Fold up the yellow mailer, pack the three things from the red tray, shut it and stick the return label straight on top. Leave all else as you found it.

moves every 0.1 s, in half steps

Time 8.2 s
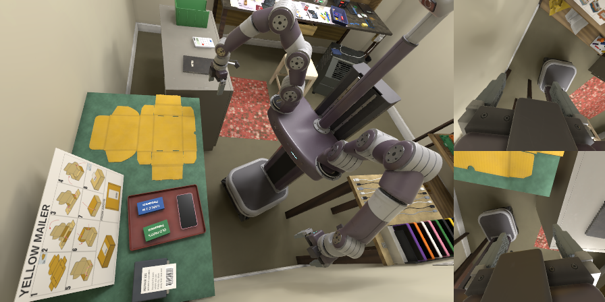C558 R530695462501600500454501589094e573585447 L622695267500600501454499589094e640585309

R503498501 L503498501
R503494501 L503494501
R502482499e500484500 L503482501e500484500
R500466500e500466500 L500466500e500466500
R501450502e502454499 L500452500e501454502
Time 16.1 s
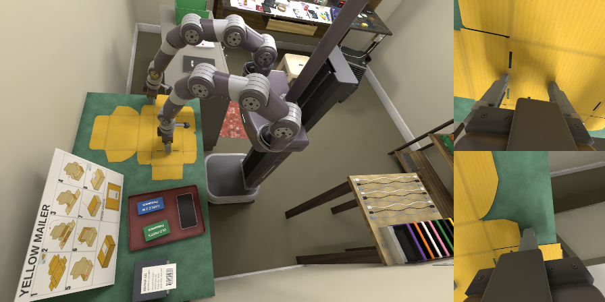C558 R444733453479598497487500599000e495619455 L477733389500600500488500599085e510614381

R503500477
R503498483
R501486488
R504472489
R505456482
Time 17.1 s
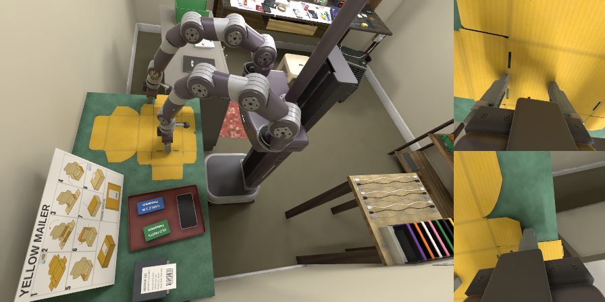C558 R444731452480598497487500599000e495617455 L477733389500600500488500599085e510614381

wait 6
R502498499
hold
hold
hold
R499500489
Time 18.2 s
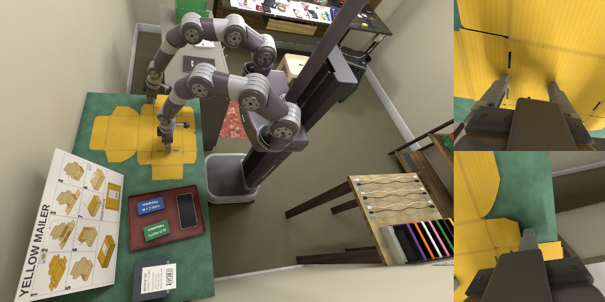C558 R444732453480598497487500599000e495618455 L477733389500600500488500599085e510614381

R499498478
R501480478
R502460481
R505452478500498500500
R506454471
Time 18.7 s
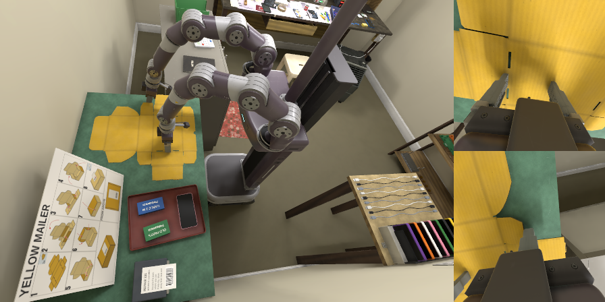C558 R444725448479598498487500599000e496612452 L477733389500600500487500599085e510614381

R508460459
R509468448
R511484433
R513502422
R512522420
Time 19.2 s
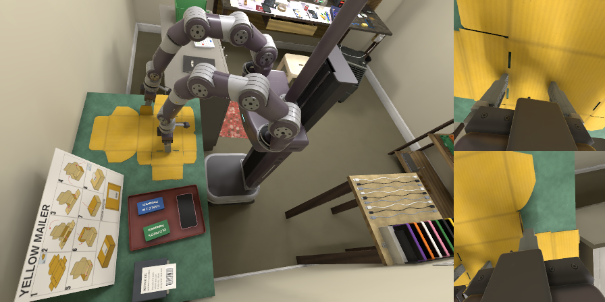C558 R446719436479598498487500599000e498607443 L477733389500600500487500599085e510614381

R510536430
R508544450498500501500
R506544469
R504534485
R502518495
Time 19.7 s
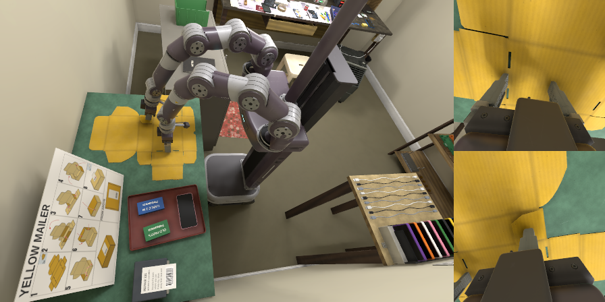C558 R448729422479598497487500599000e498616435 L477733389500600500487500599085e510614382

R501490502
R499464512
R495446537
R495444566
R504462582501500497500
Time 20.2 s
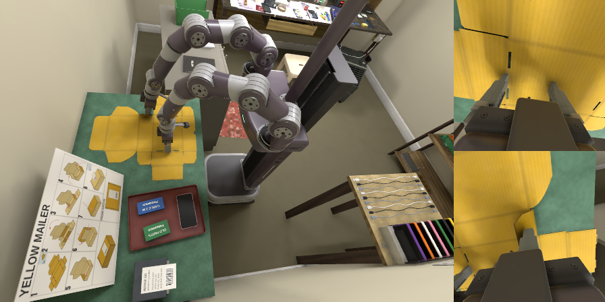C558 R447721429479598497487500599000e499608440 L477733389500600500487500599085e510614382

R520484583502500495500
R551502567501500493500
R575510549502500490500
R588514539503500488500
R592514537503500488500
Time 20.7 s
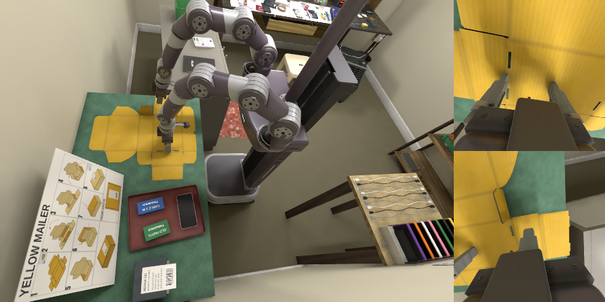C558 R461721446486599498487500599000e500601450 L477733389500600500487500599085e510614381

R592514537501500488500
R593514539501500488500
R593514539503500488500
R590518538503500488500
R579528534501500488500
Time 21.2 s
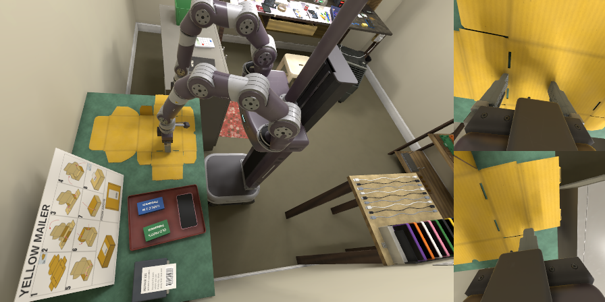C558 R483724455495600499486500599000e503599456 L477733389500600500487500599085e510614381

R565536527500500491500
R541532517
R518522505
R502514499
R501512497500500500500
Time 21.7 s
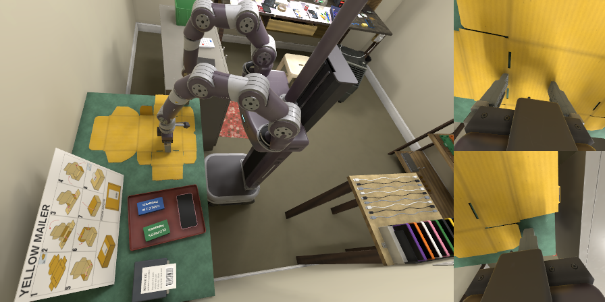C558 R494732459500600500487500599000e504605459 L477733389500600500487500599085e510614381

R502512499
R502510499
R500506500
hold
hold
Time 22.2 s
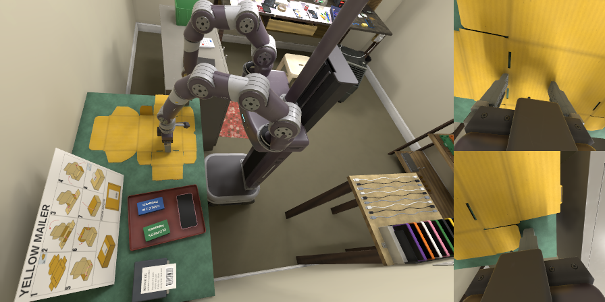C558 R494733459500600500487500599000e504607459 L477733389500600500487500599085e510614382

R501502488
R503500479
R503498479
R499496483
R497486488
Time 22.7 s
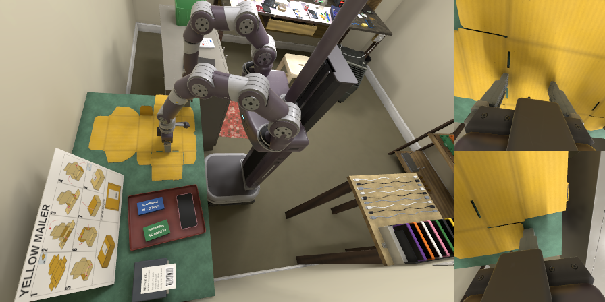C558 R495733457500600500487500599000e504606456 L477733389500600500488500599085e510614381

R498470490
R497456484
R498454481
R495492502
R491534528
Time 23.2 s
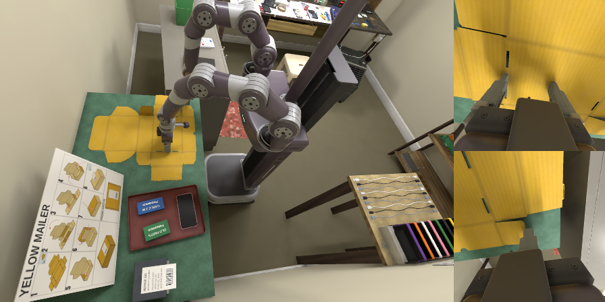C558 R495728456500600500487500599000e505600455 L477733389500600500488500599085e510614382

R493538527
R499518512
hold
hold
hold
hold
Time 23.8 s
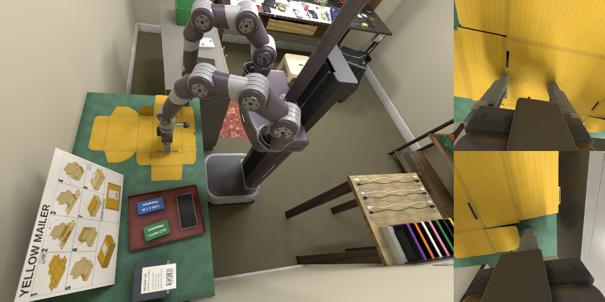C558 R494732459500600500486500599000e504605458 L477733389500600500488500599085e510614382

R504502485500502500500
R507500473
R507482473
R504460480
R503452477
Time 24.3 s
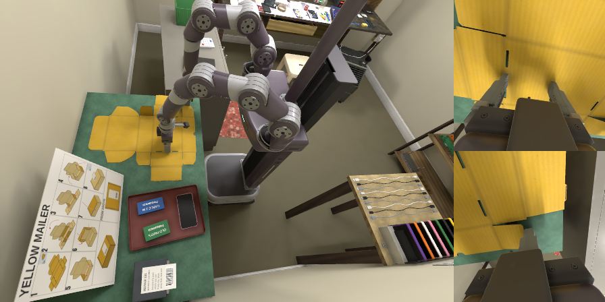C558 R496728455499600500488500599000e505602455 L477733389500600500488500599085e510614381

R501454469
R503460459
R504468447e524474461 Le496508502
R508484430e522490446
R509500419e517504437
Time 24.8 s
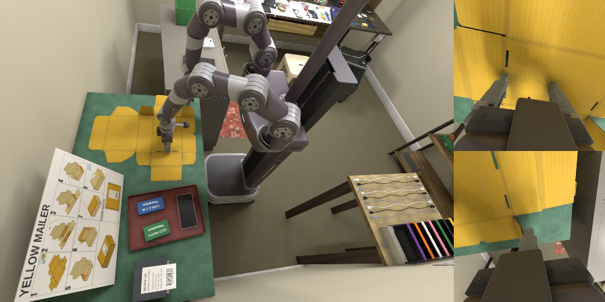C558 R497720444500600500488500599000e509593445 L477733389500600500488500599085e509614382

R510518421
R511534429
R509544448
R507546466
R504534485
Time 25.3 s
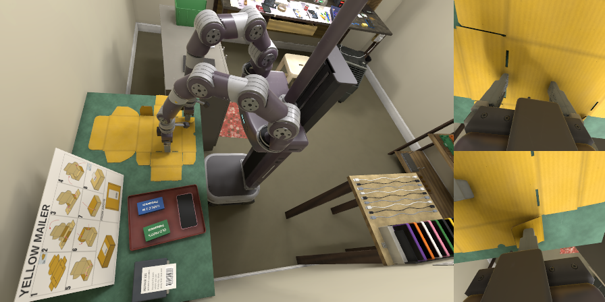C558 R498728428500600500487500599000e510602432 L477733389500600500488500599085e509614382

R502518495
R503492501
R501466513
R496446539
R489442567500498500500
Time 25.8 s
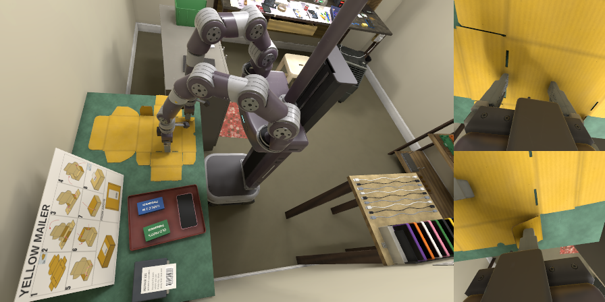C558 R498724431499600500487500599000e510598435 L477733389500600500488500599085e509614382

R474464578500476500500
R459490574502452499510
R444516541502434499500
R434530506502424499517 L505506496500500500492
R434534480502420499500 L497480484501500502500
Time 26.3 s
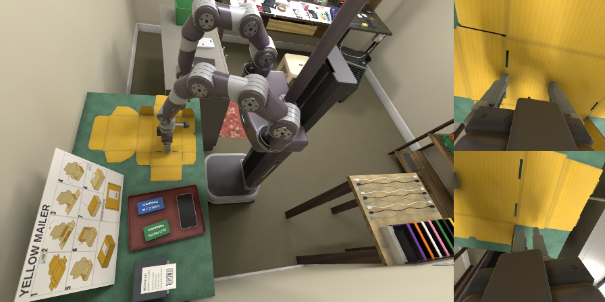C558 R487723444500600500447501585017e505598446 L477733389500600500488500599077e509614381

R438528467501418502526 L485456467500500504479
R456514447501418502500 L468456444498500510500
R476502429501418502526 L459478424497500512480
R489494417501420502500 L452494414498500514500
R492494416499424503516 L452498414498500514479
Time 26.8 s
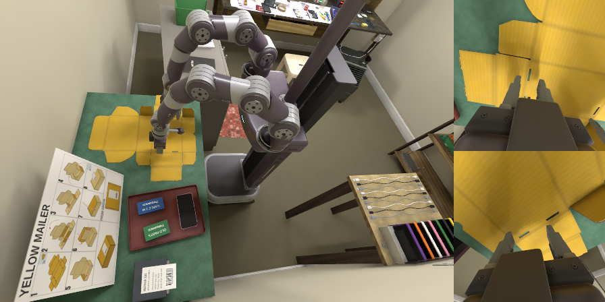C558 R477727432501600500406501534069e503605437 L469726376493600499488500599036e509609371

R494510424498432501500 L452496414498500514500
R496528443500446500500 L453498416499500516485
R497530469500470500500 L459510424498500514500
R499522489 L465524437497498512500
R502516499 L480524465
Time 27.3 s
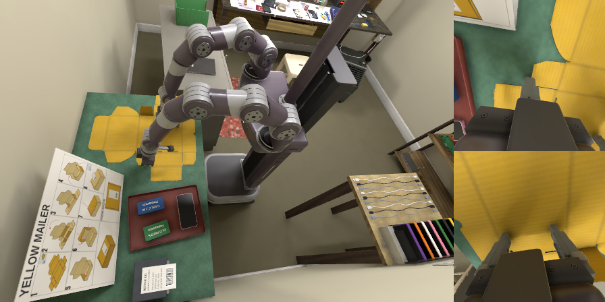C558 R475731417501600501401501487086e503612428 L457728355481598498488500599000e507614358

R503514503 L493520490499500503500
L502514499
L501512502
L501512502
L501510502
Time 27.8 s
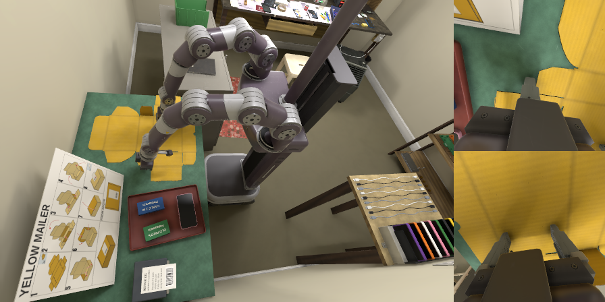C558 R475733417501600500401501487086e503613428 L455733352479598498488500599000e506618357

L500506500
hold
hold
L499504507
L497502512500502500500
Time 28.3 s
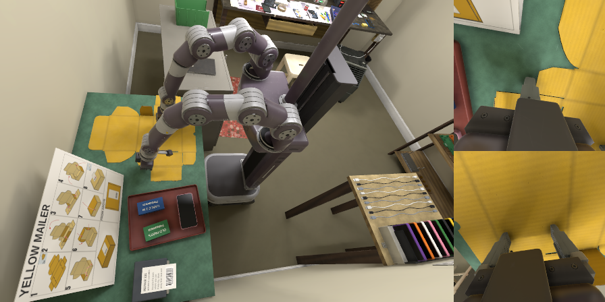C558 R475733417501600500401501487086e503613428 L455733352479598498488500599000e506619357

L497502517
L499498516
L500488513
L501474511
L500456515
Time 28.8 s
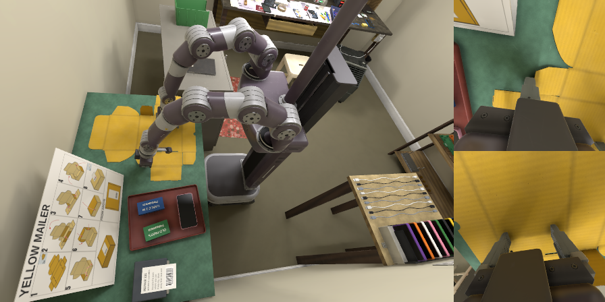C558 R475733417501600500401501488086e503613429 L454729355479598497489500599000e506617359

L501456517
L504494498
L505536473
L505540473
L503520488
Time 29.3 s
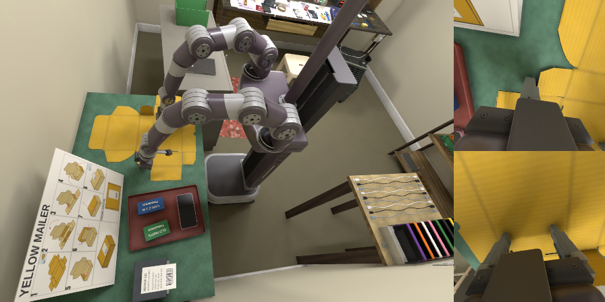C558 R475733417501600500401501488086e503613429 L455732352480598498489500599000e506617357

hold
hold
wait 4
L501496502
hold
hold
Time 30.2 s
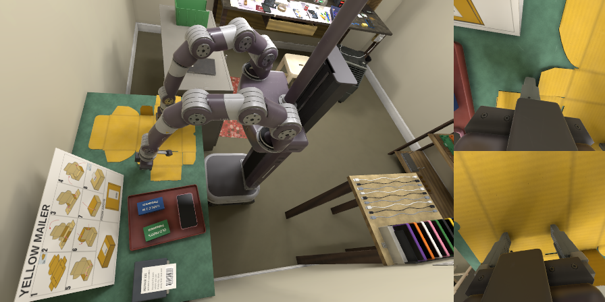C558 R475733417501600500401501488086e503613429 L455732352479598498489500599000e506618357

hold
L499500512
L496500524500502500500
L496482524
L498460519
L499452522
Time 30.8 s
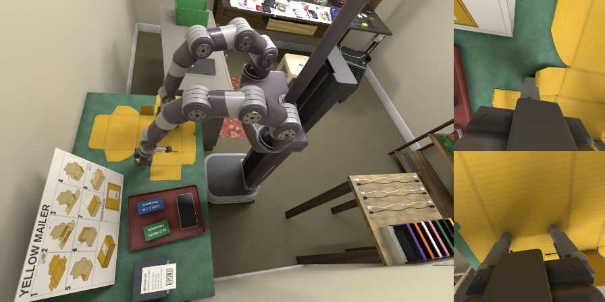C558 R475733417501600500401501488086e503613429 L454728356479598498490500599000e507615360

L500454529
L499460540
L497468552
L496484568
L494502578
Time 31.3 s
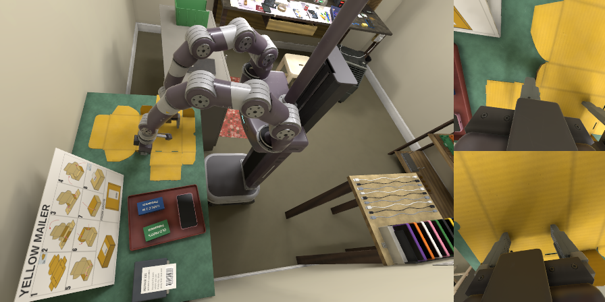C558 R475733417501600500401501488086e503613429 L453719367479598498490500599000e508608367

L494520578
L495536571
L497546552
L499544531
L500532515
